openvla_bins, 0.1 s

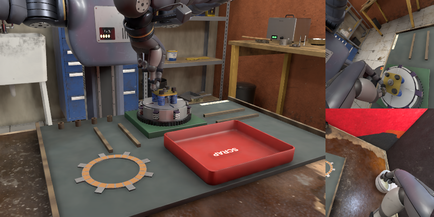R -342 -190 470, -1 95 31, 1 31 -95, 96, tips 15 -12 123, 21 106 124, 4 106 125, -13 107 122, -28 104 102. L -19 -61 696, -2 95 31, -29 29 -91, 1, tips 15 -35 125, 16 -58 126, 7 -44 74, -10 -40 66, -22 -39 60. Camera 268, 2 -95 -31

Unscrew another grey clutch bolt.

128 128 128 128 128 128 255 128 128 128 128 128 128 128 128 128 128 128 128 128 128 128 128 128 128 128 128 128 0 128 124 127 129 132 126 128 128 126 128 128 126 128 128 127
